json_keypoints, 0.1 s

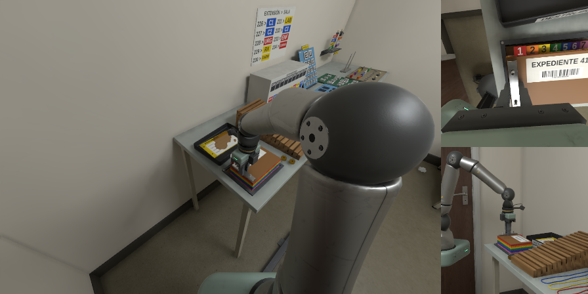R 451 56 69, -1 0 -100, 68 -74 -1, 17. Base. Head 0 42. Camera 16 150 588, 74 0 -67, 0 -100 0
{"arm": {"points": [452.3, 55.2, 188.9, 438.9, 69.2, 69.1, 463.8, 42.1, 68.8]}, "base": [0.0, 0.0, 0.000], "head": [-0.001, 0.732]}

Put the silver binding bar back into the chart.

{"arm": {"points": [452.4, 55.1, 188.2, 432.4, 76.2, 68.4, 470.2, 35.2, 67.9]}, "base": [-0.1, 0.0, 0.000]}
